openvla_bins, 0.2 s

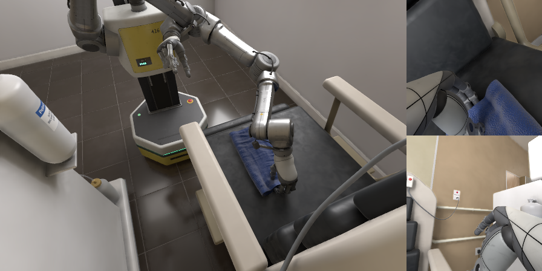R -69 -212 659, 40 92 -2, -43 16 -89, 49, tips 11 7 134, 16 98 136, 7 47 80, -11 43 72. L 282 186 778, 3 56 83, -30 -79 54, 29, tips 15 -27 134, 25 -73 135, 7 -71 135, -11 -73 131. Camera 1299, -5 -61 -79

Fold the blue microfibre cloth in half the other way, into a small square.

97 133 127 134 154 138 106 128 128 128 128 124 127 128 128 128 128 128 128 128 126 129 128 128 128 55 128 127 128 128 130 128 128 131 128 128 130 128
